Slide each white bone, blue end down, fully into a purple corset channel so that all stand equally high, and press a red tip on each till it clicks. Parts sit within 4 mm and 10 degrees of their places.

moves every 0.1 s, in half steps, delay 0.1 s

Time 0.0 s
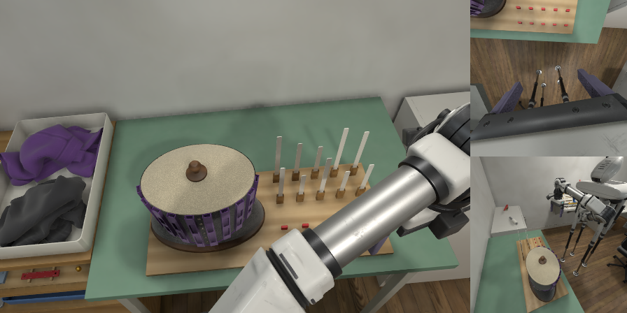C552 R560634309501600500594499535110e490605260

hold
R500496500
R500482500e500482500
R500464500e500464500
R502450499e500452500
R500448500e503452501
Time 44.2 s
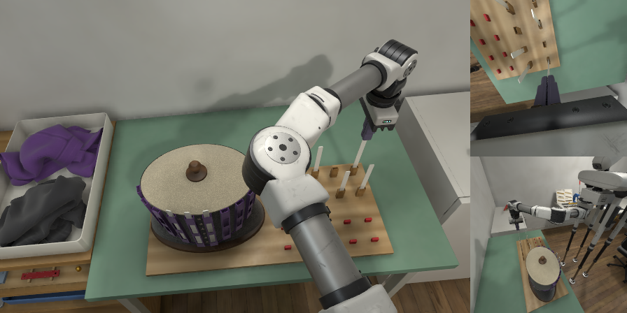C552 R572675394500600500492500600001e510611328

R497418497
R488402492500498500500
R467404477501496502500
R444416460501492502500
R429426449503490501500
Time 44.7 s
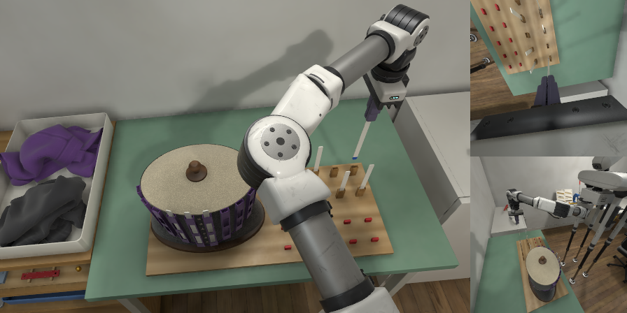C552 R568653390500600501490499600001e509601325

R426432446503490501500
R425434445501492502500
R425436445500492500500e439488443
R422438444500490500500e439498443
R420444442501490502500
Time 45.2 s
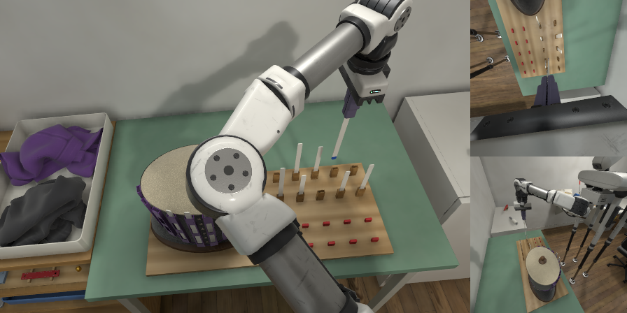C552 R549635376499600503482497598001e493592309

R417448441501490502500
R416452439501490502500
R414460438501490502500
R410468435501490502500
R408474434501490502500
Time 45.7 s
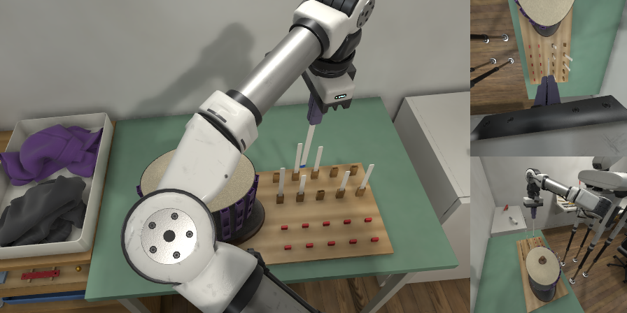C552 R527623360497600505474495596001e479589290

R408480434501490502500
R408488434503490501500e466502404
R408494434503490501500e471504399
R408496434501490502500e475510404
R411500437500490500500
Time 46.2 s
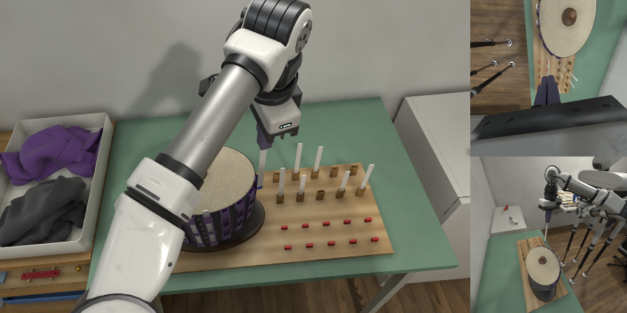C552 R504619343496600507465492593001e469590265

R426502448500492500500
R445504462500494500500
R470506480
R488508492
R497506499
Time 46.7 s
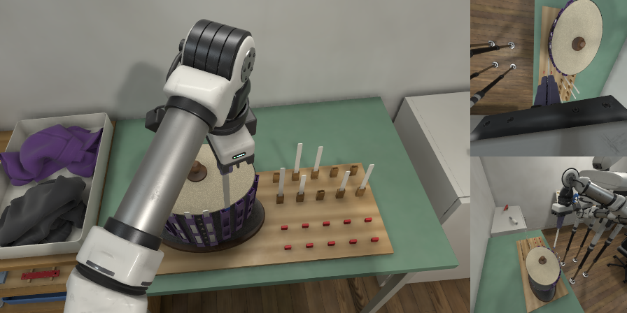C552 R489620332495600507460492591001e465595249

hold
hold
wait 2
R496506510
R492510516
R494518516
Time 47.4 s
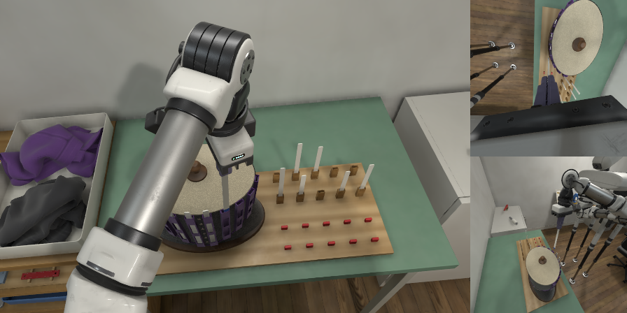C552 R489621333495600507460492591001e465595249

R496524510
R498524505
R499520503
R498514501
hold
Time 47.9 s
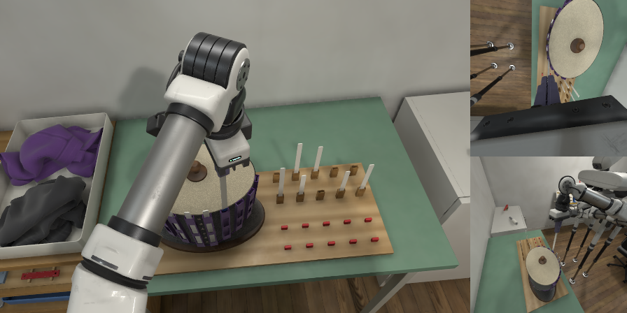C552 R488626335495600507460492591001e464597251

hold
hold
R500516500
R499538503
R497560503
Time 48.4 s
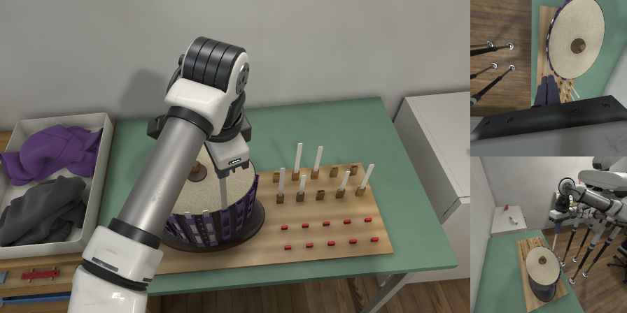C552 R487628335495600507460492591001e464598250

R498570505
R496576506
R496576506
R497578503
R497576503
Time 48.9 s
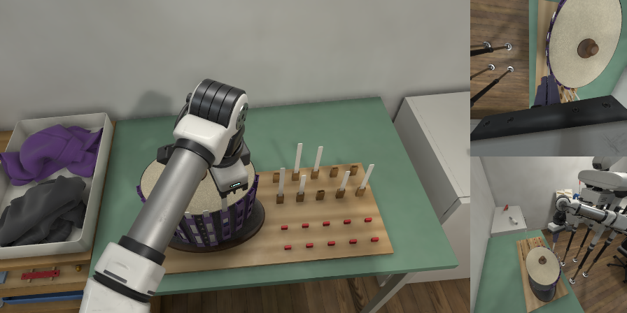C552 R486646337495600507460492591001e461607250

R498570505
R498562505
R499546503
R500528500
hold
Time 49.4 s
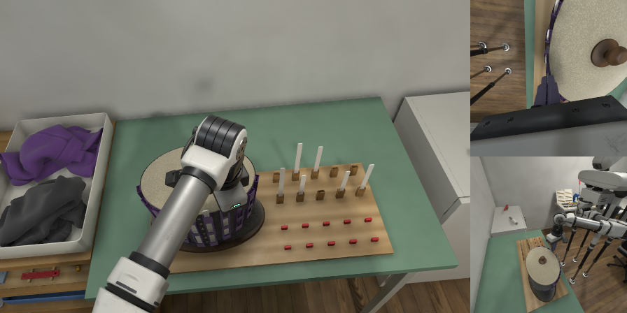C552 R486663338495600507460492591001e460615249

hold
R502504499499500498515
R502502499
hold
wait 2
R500500500
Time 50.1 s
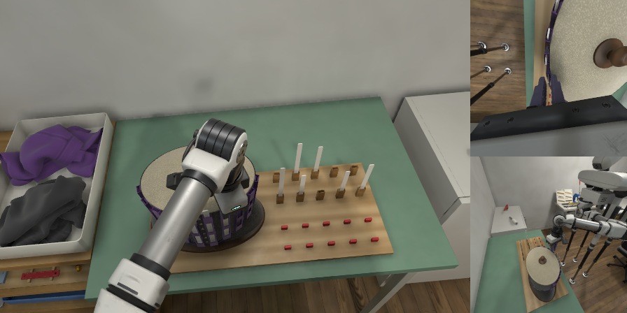C552 R486664338495600507460492591016e459616249

hold
hold
hold
R503474501498500501506
R511452506498502501500
R538454534498508501500
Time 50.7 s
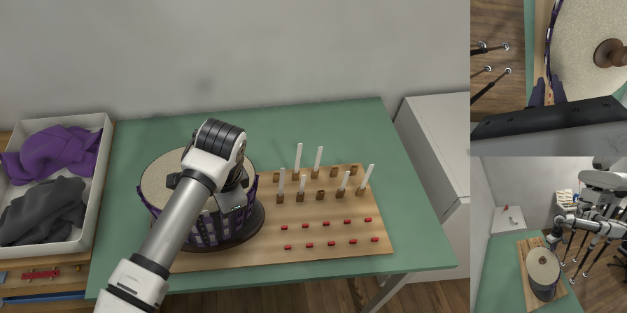C552 R486662338495600506460492591016e460615250

R563474563497514499500
R579490582497520497500
R581500585497520497500
R582508583497520497500
R581516581495522498500
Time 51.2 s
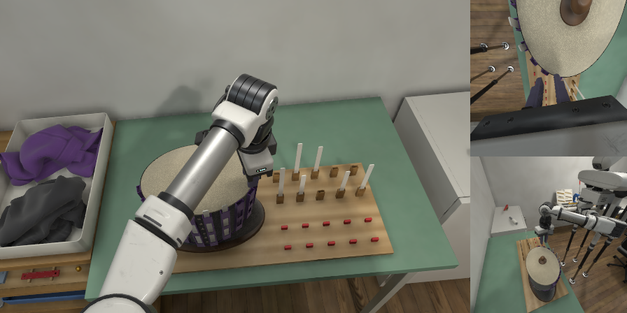C552 R501655353497600504472495596022e463610271

R575534577495524498500
R564550566497522497500
R539556542499516498500
R517552519500510500500
R504536505500506500500
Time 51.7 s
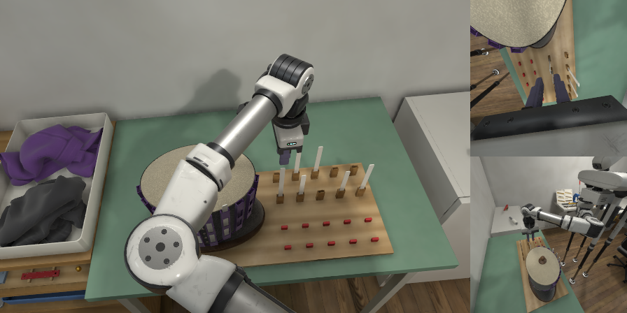C552 R518665371500600500490500599022e472614294

R500520500
hold
hold
hold
hold
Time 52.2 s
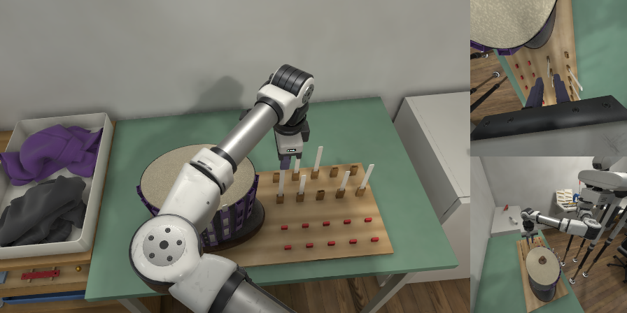C552 R519670372500600500493500600022e472617295

hold
R500512500
R499526498
R499536498499500498500
R499538498
R500534500
R500526500
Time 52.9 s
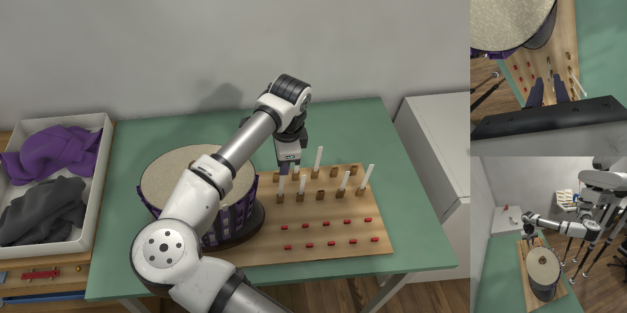C552 R519676371500600500492500600022e472620295

R500514500
hold
hold
R500500500500500500478
hold
R500502500
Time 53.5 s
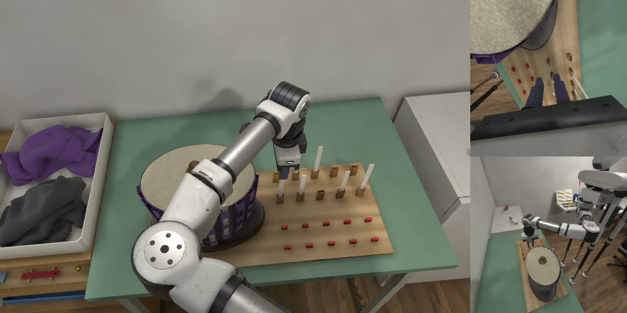C552 R519680372500600500492500600021e471622295

hold
hold
hold
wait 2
R500476500
R500448500
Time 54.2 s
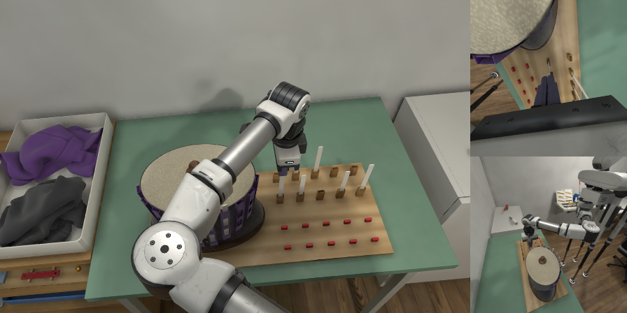C552 R519680371500600500492500600001e471622295

R500414500500502500500
R499396498500504500500
R497386499502508499500
R497386499502512499500
R497384497502514499500
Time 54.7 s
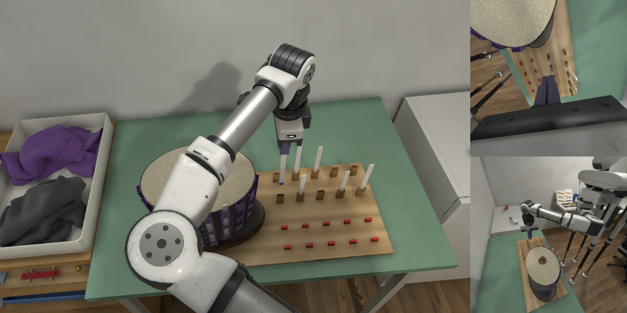C552 R518655371501600501497499600001e473611294

R494384496502514499500
R484388492502514499500
R470392486502516499500
R454402478502518499500
R438414470502518499500
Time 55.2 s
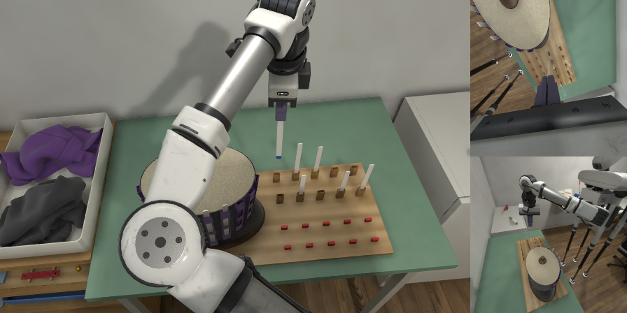C552 R514626369502600503511497599001e475598291

R421434461502516499500
R408454456500516500500e480478437
R400474453500516500500e477484429
R399486449502514499500e476496432
R397496450502512499500e474514437
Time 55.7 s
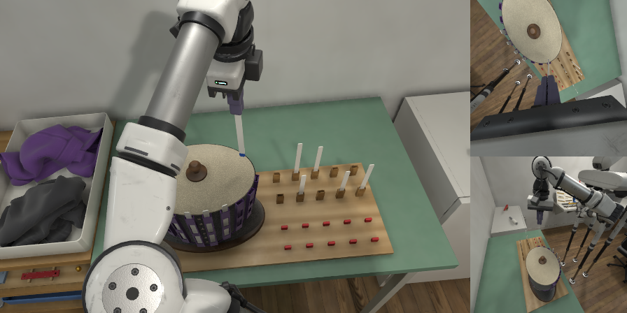C552 R492613357504600504526495597001e471592278

R395500451502512499500e483498433
R397502450500514500500e488494436
R396502448500514500500
R397508450502514499500e489504448
R398516452502514499500e494498448
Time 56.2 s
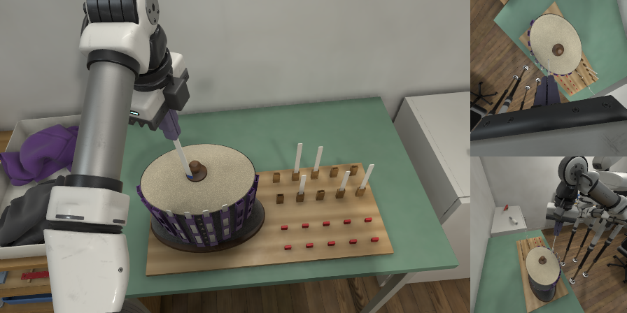C552 R465613344505600506537493593001e467594261

R405530453502514499500e490510456
R416542459502516499500
R444548474502512499500
R473546487500508500500
R494532496e497510488
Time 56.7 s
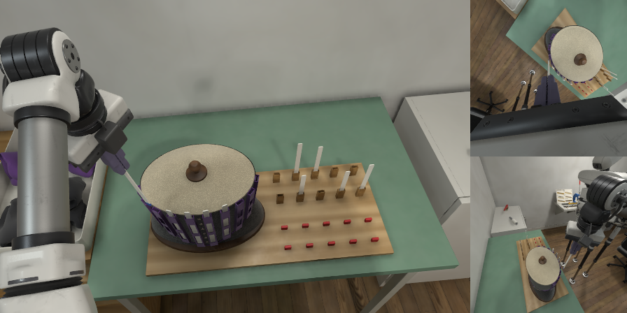C552 R445622334507599507548490587001e464598251

R500516500e501494493
Re503492497
hold
R500502500
hold
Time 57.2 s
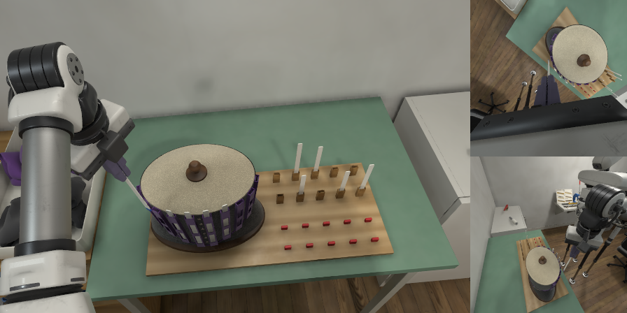C552 R445626334507600506548491587001e464599249

hold
R506506508
R509512516
R509518516
R506522508
R503524503502500499500
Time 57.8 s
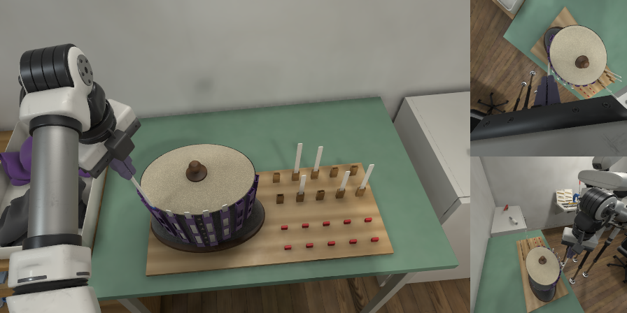C552 R446628336507600506548491587001e463600251

R501520502
R501512502
hold
hold
hold
R503520501
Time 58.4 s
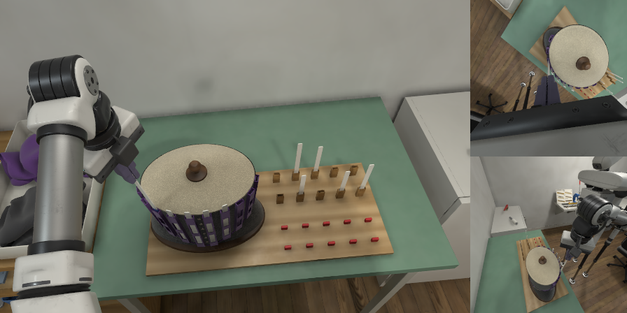C552 R447632337507600507548490587001e462602250

R503544503
R504566505
R506578504
R507582506
R507582506
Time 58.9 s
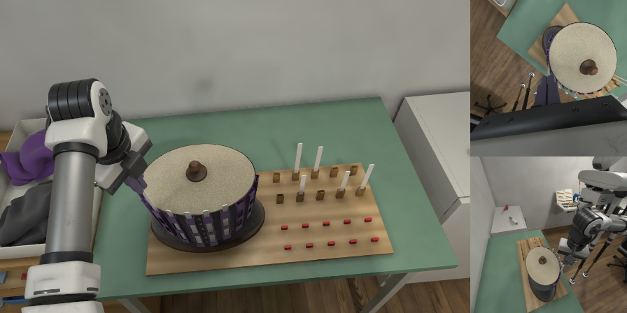C552 R447644337507600507548491587001e461608248

R507578506
R506572504502502499500
R503552503
R503532503
R503514501
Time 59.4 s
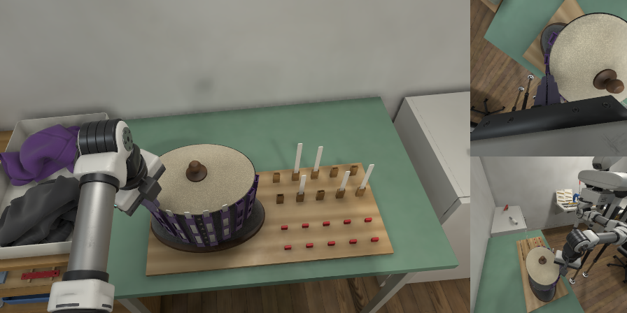C552 R449663339507599507549490587001e459618247

hold
hold
R503502501500500500515
hold
R500500500
hold
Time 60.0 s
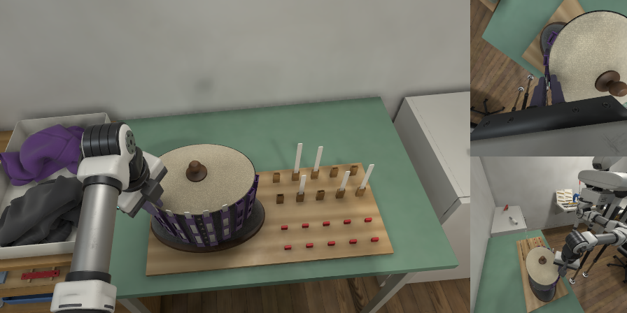C552 R449664339507599507549490587016e459619247

hold
hold
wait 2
R500474500500500500506
R505448502498498501500
R526428515498494501500
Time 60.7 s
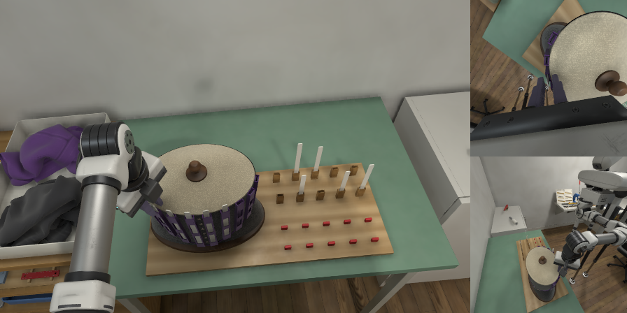C552 R449662339507599507549490587016e459618247

R551428529498492501500
R575450545498488501500
R590478556498484501500
R599496561498482501500
R599500561498484501500
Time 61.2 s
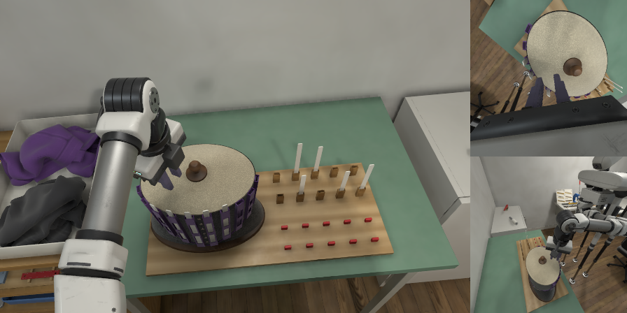C552 R463648347506600506541492591022e461609256

R599500561498484501500
R599500561498484501500e523476571
R601500560498482501500
R600500558498482501500
R599500561498484501500
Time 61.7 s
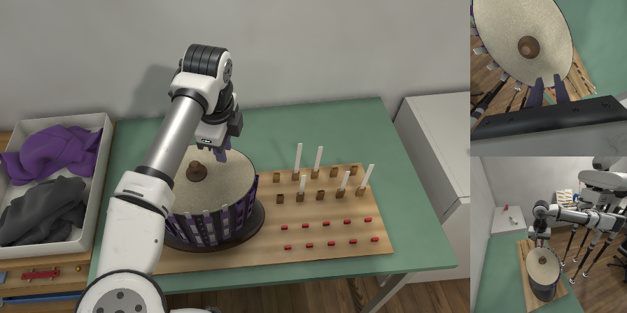C552 R488648364504600504527495596022e466603274

R599502561498484501500
R599506561499482503500
R598512559499482503500
R593524557498480501500
R588540555498480501500
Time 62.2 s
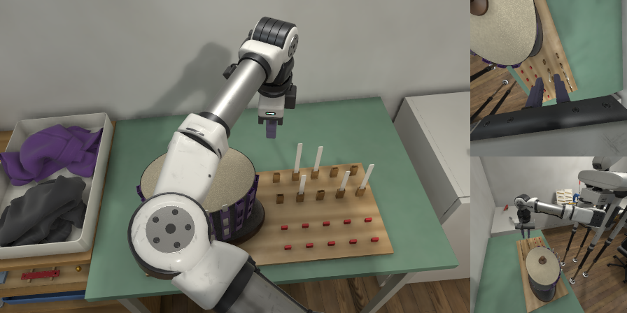C552 R514649379501600502511497599022e477600296

R573564545498478501500
R555580533498480501500
R529576518498486501500
R511560506500492500500
R500536500
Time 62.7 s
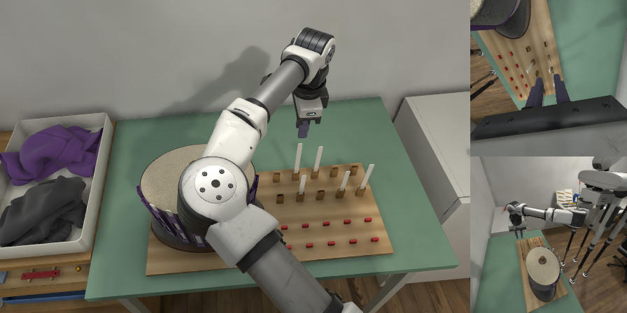C552 R531665390500600500494501600022e487607311

R499518498
hold
hold
R500500500
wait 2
R500512500
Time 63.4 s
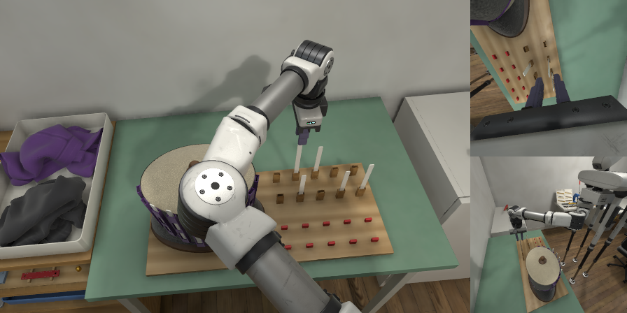C552 R531670390500600500492500600022e487609311

R500524500
R500536500
R500538500
R500534500
R500524500
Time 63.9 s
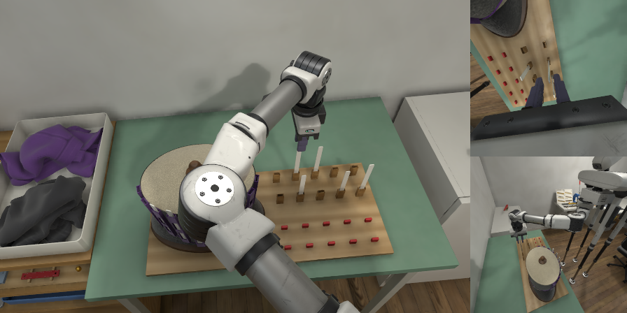C552 R531677390500600500492500600022e486612312

R500514500
hold
hold
R500498500500500500478
R500500500
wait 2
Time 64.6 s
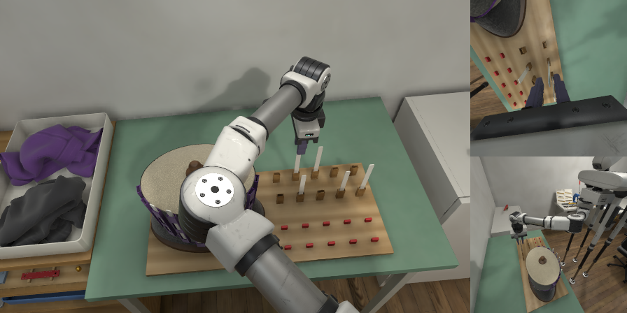C552 R531680390500600500492500600022e486614312

hold
hold
hold
hold
R500476500
R500446500
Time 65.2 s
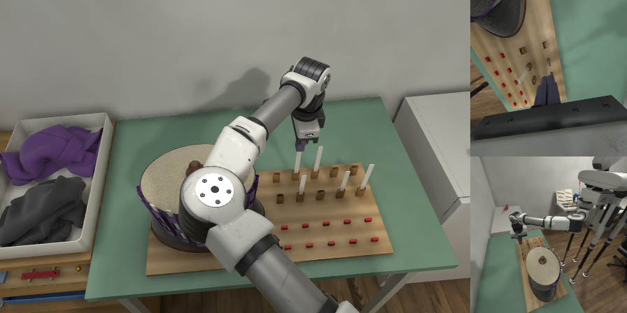C552 R531680390500600500492500600001e486614312

R497414499500498500500
R496396495500496500500
R489390483501490502500
R483390470502484504500
R476396458503478503500
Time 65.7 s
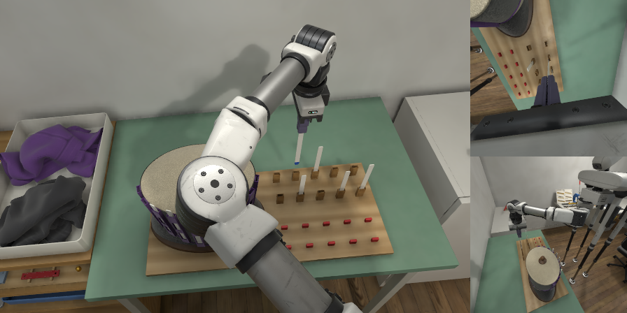C552 R530659389500600501489499599001e487603309

R470402450503476501500
R463410442503474501500e471470445
R457418433502472504500e466478438
R451434423502472504500
R445446415503474503500
